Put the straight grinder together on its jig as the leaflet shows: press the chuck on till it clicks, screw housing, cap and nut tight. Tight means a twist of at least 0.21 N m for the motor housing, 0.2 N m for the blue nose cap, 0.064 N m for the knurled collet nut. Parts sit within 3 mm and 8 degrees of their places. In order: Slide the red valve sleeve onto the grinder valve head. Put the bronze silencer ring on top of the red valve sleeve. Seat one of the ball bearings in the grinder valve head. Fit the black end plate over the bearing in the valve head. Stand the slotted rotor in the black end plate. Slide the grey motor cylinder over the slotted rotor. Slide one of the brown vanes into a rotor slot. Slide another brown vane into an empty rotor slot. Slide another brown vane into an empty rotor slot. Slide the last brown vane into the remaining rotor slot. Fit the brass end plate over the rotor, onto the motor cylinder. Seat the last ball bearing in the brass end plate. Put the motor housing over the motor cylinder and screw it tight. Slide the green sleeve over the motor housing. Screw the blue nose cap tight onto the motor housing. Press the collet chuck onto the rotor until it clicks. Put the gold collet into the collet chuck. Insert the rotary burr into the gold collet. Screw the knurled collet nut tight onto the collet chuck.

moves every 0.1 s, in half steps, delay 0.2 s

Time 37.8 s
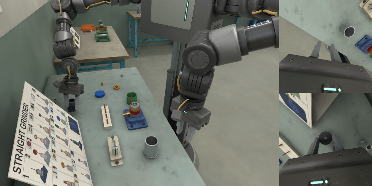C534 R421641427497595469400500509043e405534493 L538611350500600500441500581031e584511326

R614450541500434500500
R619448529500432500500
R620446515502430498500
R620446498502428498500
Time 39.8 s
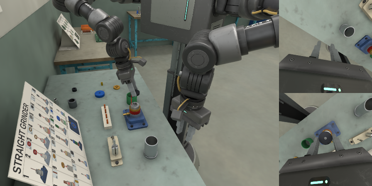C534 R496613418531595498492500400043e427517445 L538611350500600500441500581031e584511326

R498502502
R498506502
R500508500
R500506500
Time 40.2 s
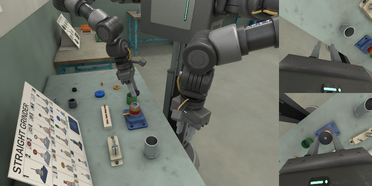C534 R496614418531595498492500400043e427518445 L537611350500600500441500581031e584511326

R500506500
R500508500
hold
hold
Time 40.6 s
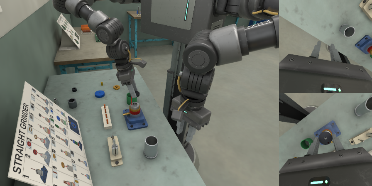C534 R496615418531595498492500400043e427519445 L538611350500600500441500581031e584511326

hold
R500516502
R500532502498498500500
R500542502
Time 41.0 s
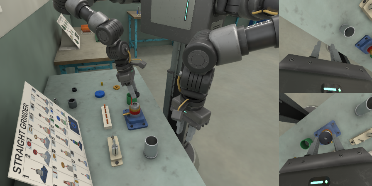C534 R496617418531595498492500400043e427520445 L538611350500600500441500581031e584511326

R500540500
R500540500
R500536500
R500526500
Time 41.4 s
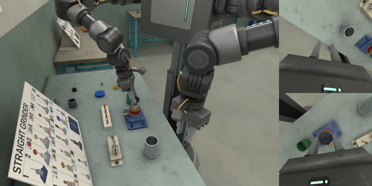C534 R496625418531595497493500400043e428527445 L538611350500600500441500581031e584511326

R500516500
hold
hold
hold
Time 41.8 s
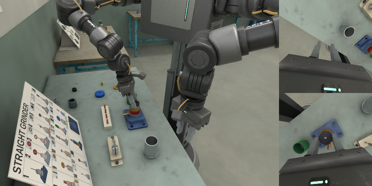C534 R496629418531595497493500400043e428530445 L538611350500600500441500581031e584511326

R500500502500500500510 L474504506500498500493
R500496502 L447510510500496500500
R500472500 L413518517500494500500
R498442500 L391522519500490500500e391512521
R496414500500502500500 L379524522500490500500
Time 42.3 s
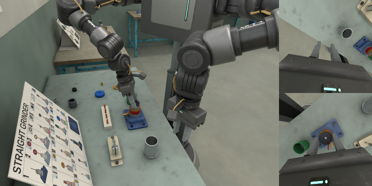C534 R496628418531595497493500400053e428529445 L531612351500600500439500579024e575513327

R489406507502506502500 L378524524500490502500
R454426526503520508500e468424533 L380524526500490502500
R415456543503538512500e451446562 L378524524498490502500
R386486559503550514500e439466585 L379522522498490500500
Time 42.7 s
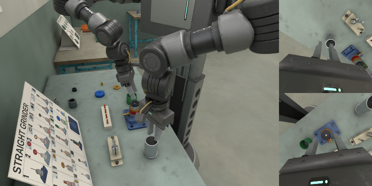C534 R494612418530595497489500401053e424514448 L507617356500600501434500575024e551517334

R375500564505554514500 L385520523500490500500
R371508568507554515500 L409518519500492500500
R375506566509554515500 L439512511
R379506566511556515500e461482591 L470506502498498502500
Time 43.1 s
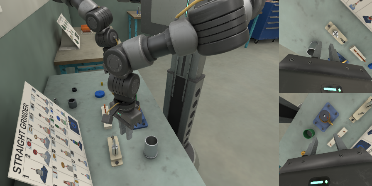C534 R471609430518598491457500410053e412509467 L483622360501600501429500570024e533523346

R379506568513556513500
R381504566513554513500e470500597
R385506565513550511500e475512594
R408504552511540507500
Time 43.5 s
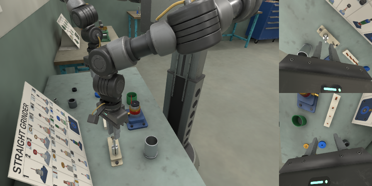C534 R446610444506600494426500433053e405507487 L478623361500600500428500569024e529524349

R433504537508530505500
R467500519504516504500
hold
hold
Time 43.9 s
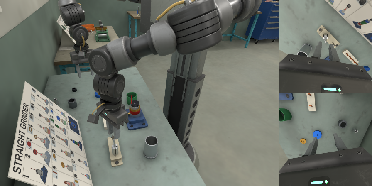C534 R429611454501600500411500455053e403508498 L477623362500600500428500569024e530524349

hold
hold
L498516502
L498532502
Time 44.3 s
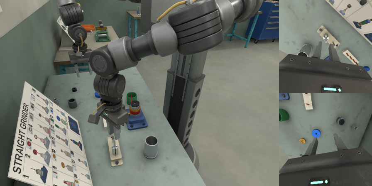C534 R429611454500600500410500456053e403508498 L478623361500600500428500569024e530524349

L500544500
L500544500
R500500500 L500540500
L500534500
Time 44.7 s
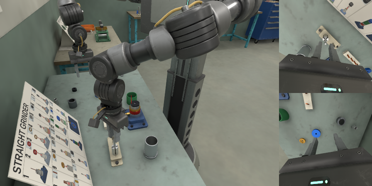C534 R429611454500600500410500456053e403508498 L477629361500600500428500569024e528529350

L500522500
L500512502500500500476
hold
hold
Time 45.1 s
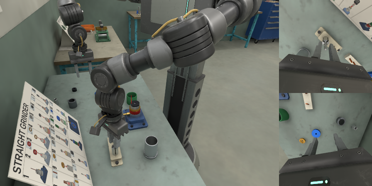C534 R429611454500600500410500456053e403508498 L477636361500600500428500569024e528533352

hold
L500494500
L500474502
L503450508
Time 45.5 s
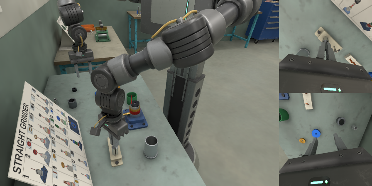C534 R429611454500600500410500456053e403508498 L477636362500600500428500569008e528533352

L513432539e507448485
L526428572
L530426594
L532426600
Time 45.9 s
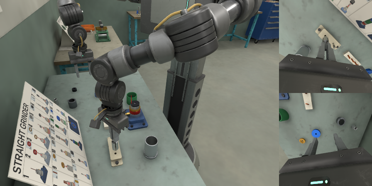C534 R429611453500600500410500456053e403508498 L479626366500600500428500569008e529524349

L532428602
L532428600e476444522
L534428602e467430535
L534428602e463426543
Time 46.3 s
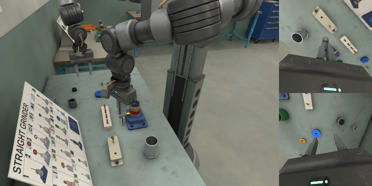C534 R429611454500600500410500456053e403508498 L485611386499600500428500569008e527515351

L534430604e462420553
L532434600e464426555
L529462586e466460551
L524496570502498500500e467498545
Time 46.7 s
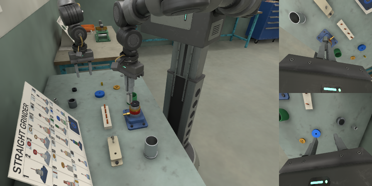C534 R429611454500600500410500456053e403508498 L492597406499600499428500569008e519500361

L513528539
L505546516
L500552502
L500552500
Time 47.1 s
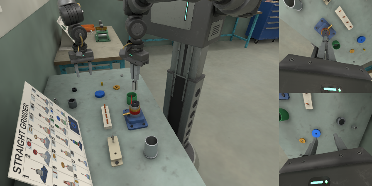C534 R429611454500600500410500456053e403508498 L496597418499600500427500569008e514503366

L502548500
L502542500
L500526500
hold
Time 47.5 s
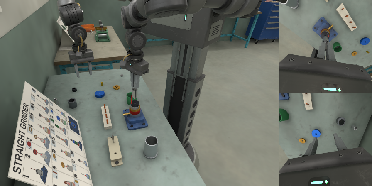C534 R429611454500600500410500456053e403508498 L496608418500600500427499569008e513511367

hold
hold
L502500502
L502506502500502500500
L502508502
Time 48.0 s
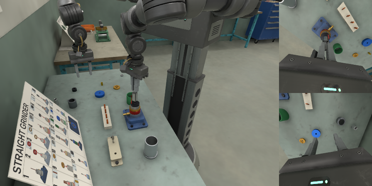C534 R429611454500600500410500456053e403508498 L496610418500600500427499569008e513512367

L502508500500502498500
L502508500
L502508500
L500508500
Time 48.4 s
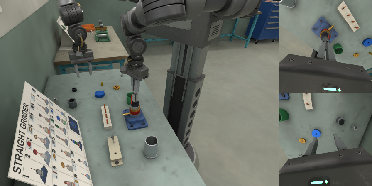C534 R429611454500600500410500456053e403508498 L496612418500600500428500570008e513514367

L500510500
L500510500
L502510500
L502506500
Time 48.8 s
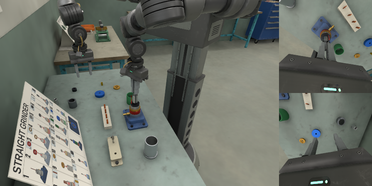C534 R429611454500600500410500456053e403508498 L496614418500600500428500570008e513516367

hold
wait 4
L502500502
hold
hold
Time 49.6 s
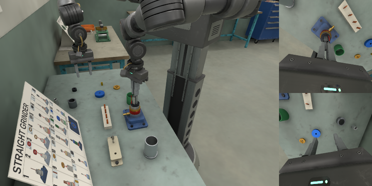C534 R429611454500600500410500456053e403508498 L496615418500600500428500570008e513517367

R487518491500500500507 L502500502500500500510
R470540482 L502496502
R451566470e501552482 L502474500
R441582463e503572482 L500448498
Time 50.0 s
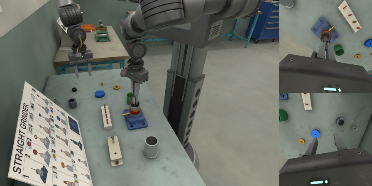C534 R426615452500600500410500456059e403511497 L496615418500600500428500570018e512516367

R437590459e506572473 L502422494
R439584463 L511412483
R449566470500500502500 L529424456
R466546479 L546452428e563452435
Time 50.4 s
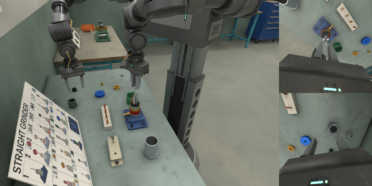C534 R414632444501600500410501456060e404524491 L497601417500600500428500570018e515505365

R483524487 L561488405e580480417
L566514394e589504413
R500500498 L568528394e596520416
L566530394
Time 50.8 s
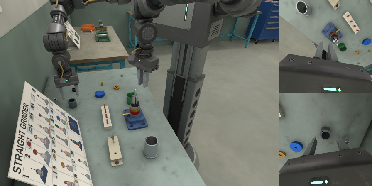C534 R409638442500600501410500455060e405528488 L507596400500600500428500570018e530500350

L566532394
L566530394
L568530392
L568530394e625516454
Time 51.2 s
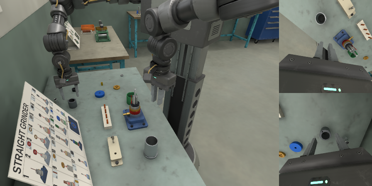C534 R409638442500600500410500456060e405528488 L520603378500600500428500570018e552505335

L564530397
L559526405
L546522424
L532514447
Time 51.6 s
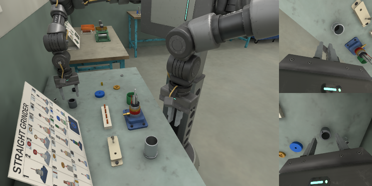C534 R410638441500600500410500456060e405528488 L533609357500600500428500570018e577509327

L516508473
hold
hold
hold
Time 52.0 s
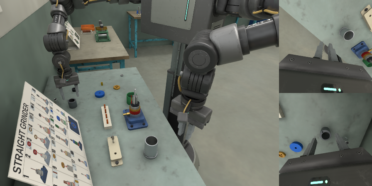C534 R410638441500600500410500456060e405528488 L538611350500600500428500570018e584511326

hold
hold
hold
L498500500
hold
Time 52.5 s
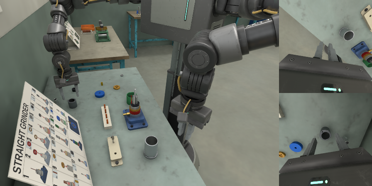C534 R410638441500600500410500456060e405528488 L538611350500600500428500570018e584511326

hold
hold
R500514502
R500528504
R500536504
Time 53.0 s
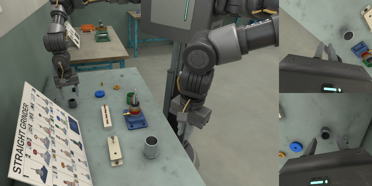C534 R409638441500600500410500456060e405529488 L537611350500600500428500570018e584511326

R500536502
R500534500
R500528500
R500516500
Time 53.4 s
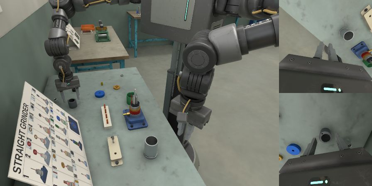C534 R409645442500600501410500456060e406534486 L537611350500600500428500570018e584511326

R500508500498500500479
hold
R500500500500500500500
hold
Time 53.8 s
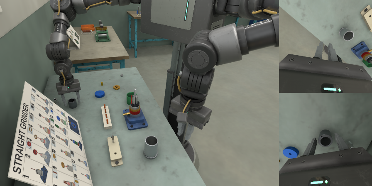C534 R409648442500600500410500455060e407536486 L538611350500600500428500570018e584511326

hold
R502500500
R502494500500500500496
R502470500
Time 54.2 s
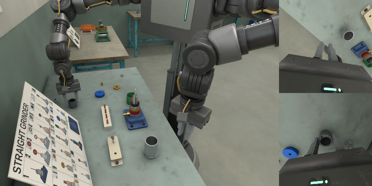C534 R409648442500600500410500455043e407536486 L537611350500600500428500570018e584511326

R506440498500504500500
R527416492500520500500
R553404488500536500500
R582410477500558500500e499454484
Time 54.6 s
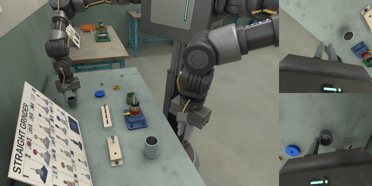C534 R410641442500600500409500458043e405530488 L537611350500600500428500570018e584511326

R602424472500572498500
R618436467502582498500
R622440466502586498500
R626442464500588500500
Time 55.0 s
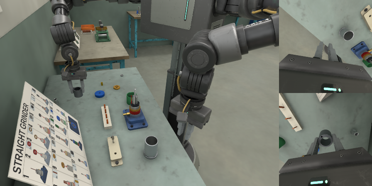C534 R427624437500600500400500498043e406523483 L538611350500600500428500570018e584511326

R626442464500588500500e540462400
R626442466502588498500e552448392 Le502500500
R626440466502588498500e565432388
R626442466502588498500e574440394
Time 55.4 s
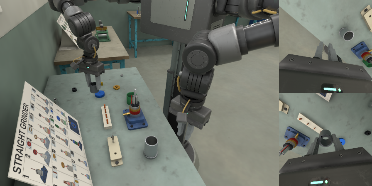C534 R452613430500600500417500556043e413516464 L537611350500600500428500570018e584511326

R626442466500588500500e584446397
R626442468500588500500e598436402
R620446468500584500500e599440414
R600476474500572498500e585474433
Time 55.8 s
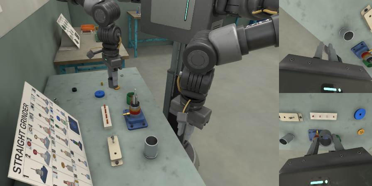C534 R477601423500600500464500593043e430504443 L537611350500600500428500570018e584511326

R577512480500556498500
R539542491500532498500
R512552495
R498554500
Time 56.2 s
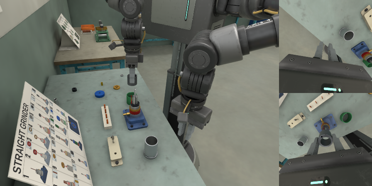C534 R496599418500600500509500600043e443504432 L538611350500600500428500570018e584511326

R498546502
R500526502
R502508500
hold
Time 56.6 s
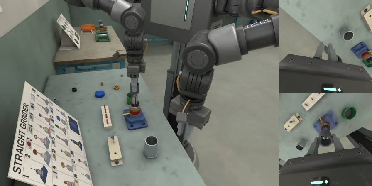C534 R496609418500600500511500599043e443513431 L537611350500600500428500570018e584511326

hold
hold
R500502502
R500506502
